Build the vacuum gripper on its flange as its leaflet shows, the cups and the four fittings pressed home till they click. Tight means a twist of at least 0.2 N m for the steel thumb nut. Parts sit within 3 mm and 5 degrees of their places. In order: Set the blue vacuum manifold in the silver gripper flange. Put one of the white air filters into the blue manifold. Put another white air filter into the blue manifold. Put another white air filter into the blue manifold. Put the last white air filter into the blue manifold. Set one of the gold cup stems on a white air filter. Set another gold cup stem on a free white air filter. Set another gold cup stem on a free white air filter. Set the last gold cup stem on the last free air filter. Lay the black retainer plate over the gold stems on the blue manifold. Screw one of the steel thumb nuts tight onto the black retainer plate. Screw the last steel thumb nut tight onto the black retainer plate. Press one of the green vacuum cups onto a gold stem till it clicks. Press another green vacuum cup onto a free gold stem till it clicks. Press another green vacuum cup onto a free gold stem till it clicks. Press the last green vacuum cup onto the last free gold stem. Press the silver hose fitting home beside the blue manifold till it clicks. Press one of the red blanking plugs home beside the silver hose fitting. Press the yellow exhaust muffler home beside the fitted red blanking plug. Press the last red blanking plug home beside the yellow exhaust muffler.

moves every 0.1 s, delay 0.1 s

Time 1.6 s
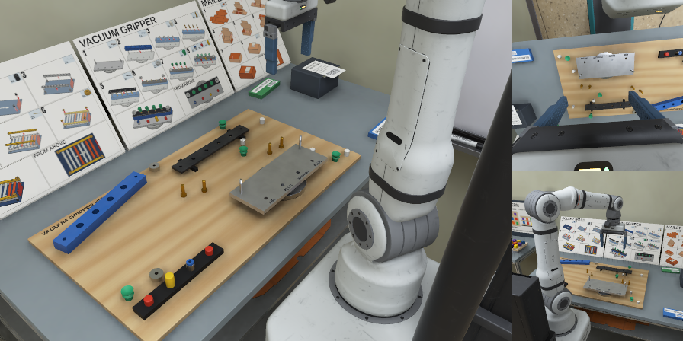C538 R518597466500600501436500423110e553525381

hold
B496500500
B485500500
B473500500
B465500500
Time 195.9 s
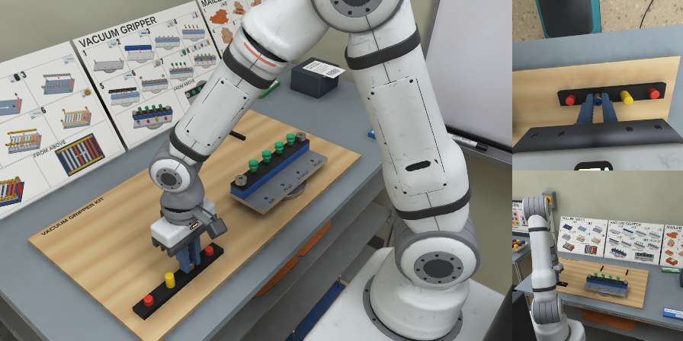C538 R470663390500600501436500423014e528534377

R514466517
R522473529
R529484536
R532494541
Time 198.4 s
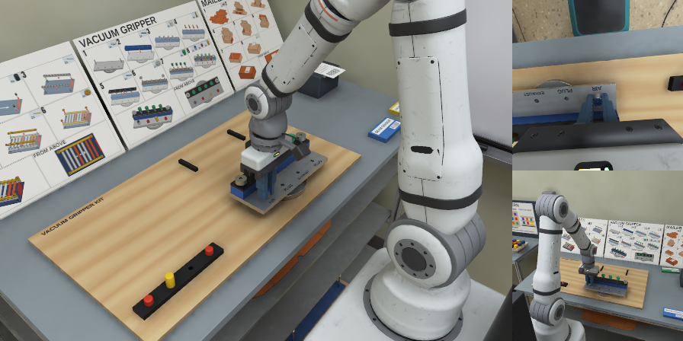C538 R506659435500600501436500423014e547529390

hold
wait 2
R500502500
R500504500
R500505500
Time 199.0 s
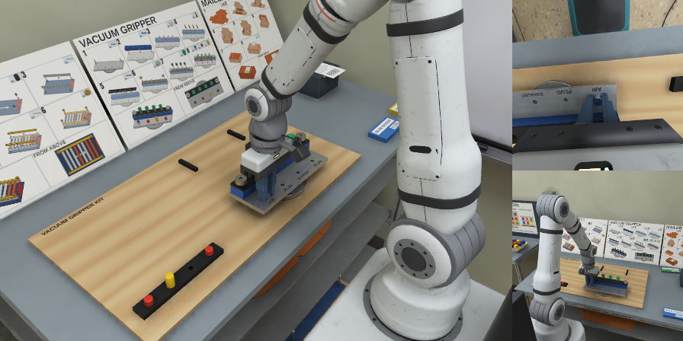C538 R506660435500600501436500423014e547530391

R500506500
R500504500
R500502500
R500500500
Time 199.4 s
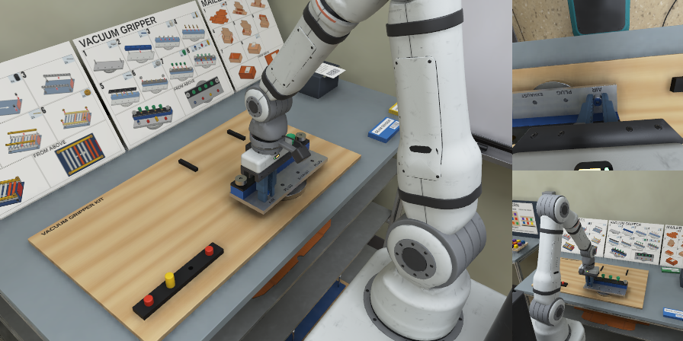C538 R506660435500600501436500423014e546530391

R500498500
hold
hold
R500498500500500500512
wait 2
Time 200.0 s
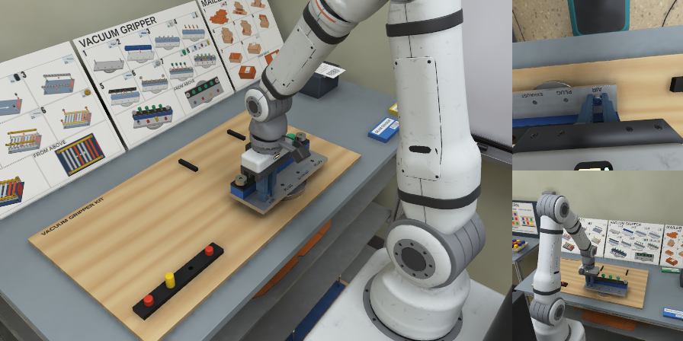C538 R506660435500600500436500423014e546530391

R500498499
hold
hold
hold
R500491500500500500506
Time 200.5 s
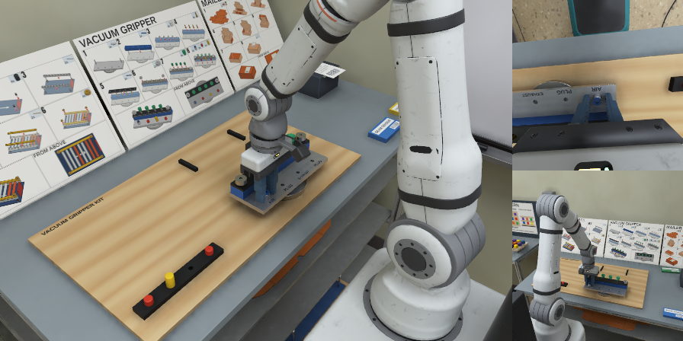C538 R506659435500600501436500423026e547530391

R498482498
R487481484
R474488468
R465495457
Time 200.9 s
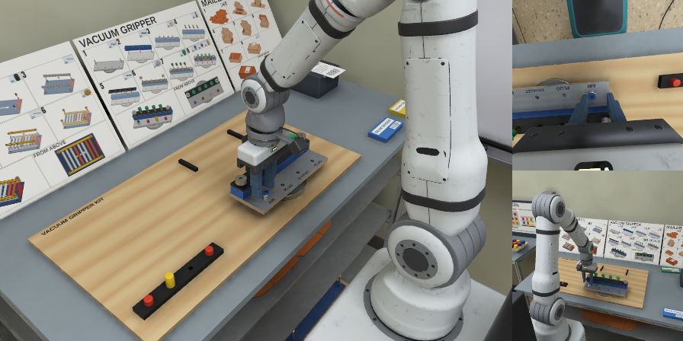C538 R503654431499600501436500423032e549528387

R463499454
R463502453
R463504454
R466507457
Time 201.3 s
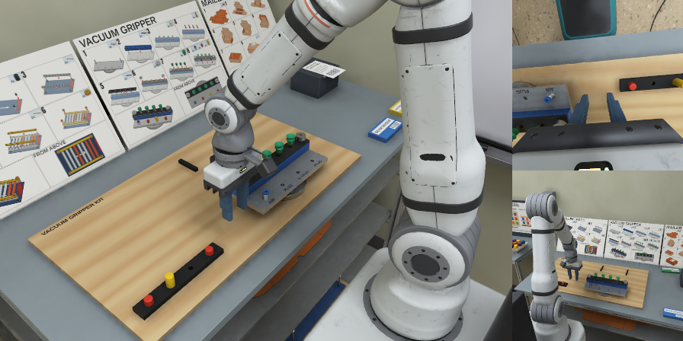C538 R488653412500600501436501423032e546528381

R471511463
R481514476
R490514489
R497509497
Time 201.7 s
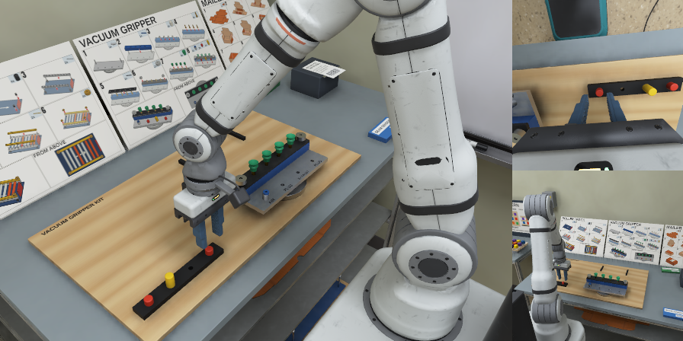C538 R478658400500600501436501423032e538530379

hold
hold
hold
hold
R500505501
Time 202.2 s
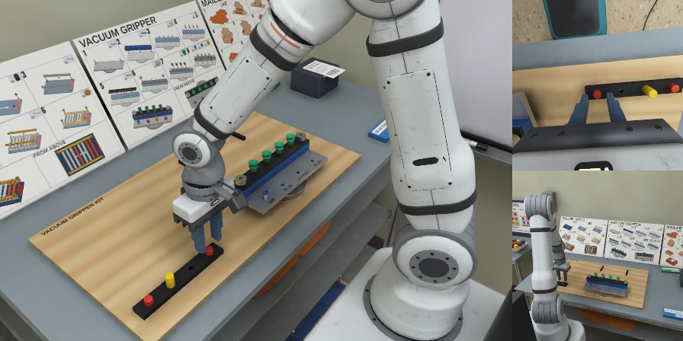C538 R478659399500600500436500423032e536531379

R501509501
R501512500
R500511500
R500508500
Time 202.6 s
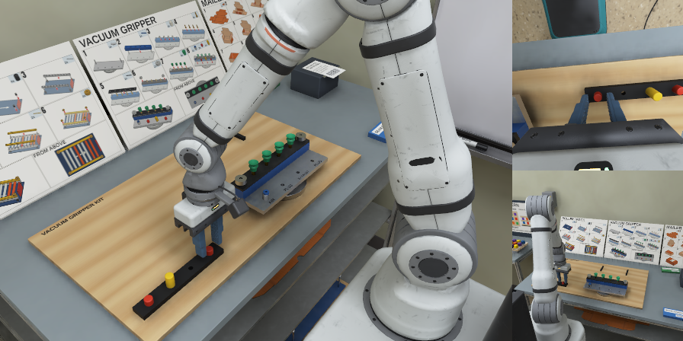C538 R478663399500600500436500423032e533532380

R500504500
hold
hold
R500500500501500500468
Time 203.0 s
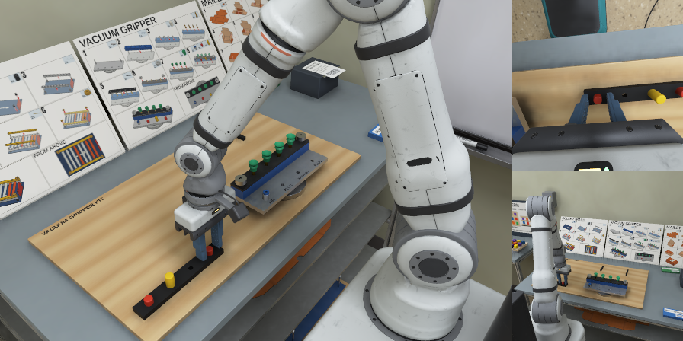C538 R478664399499600500436500423032e532532381

hold
R500500500
hold
hold
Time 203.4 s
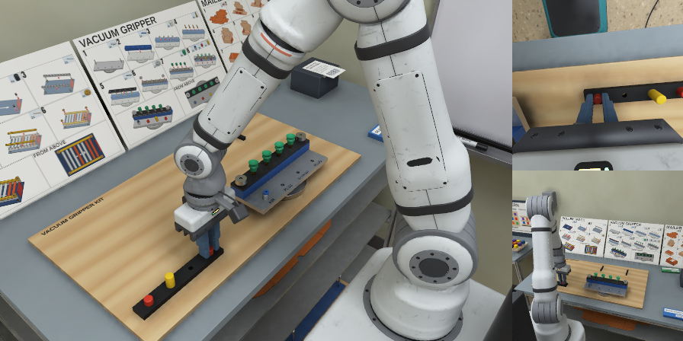C538 R478664400500600501436501423015e532532381

hold
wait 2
R500491500
R502482502
R512476514
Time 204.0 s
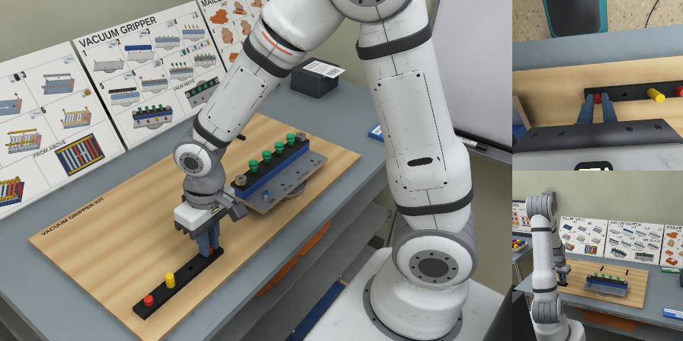C538 R478663400500600501436501423014e532532380

R522478528
R530482538
R533485541
R534487542
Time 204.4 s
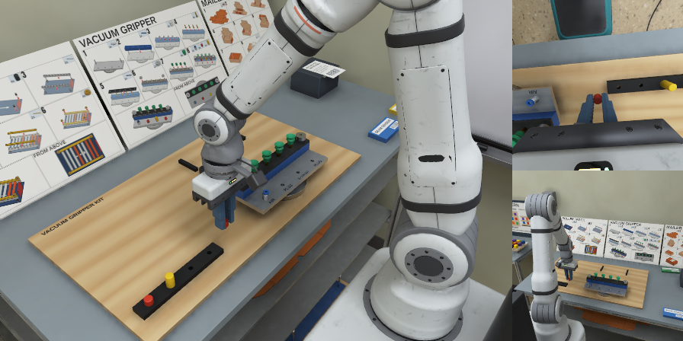C538 R487654411499600501436500423014e543529380

R534488543500500499500
R534488543
R534489543
R534493543
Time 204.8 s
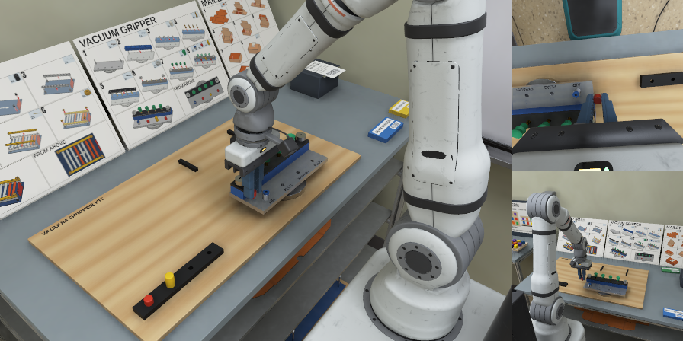C538 R501649428499600500436500423014e551527382

R534499542
R530510537
R523519529
R513522517
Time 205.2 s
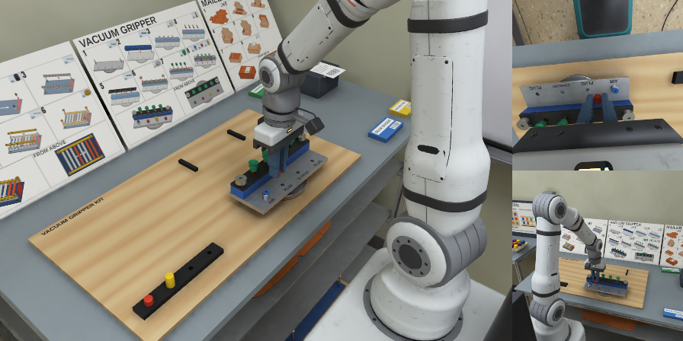C538 R513650443499600500436500423014e553528387

R505517507
R501509501
hold
hold
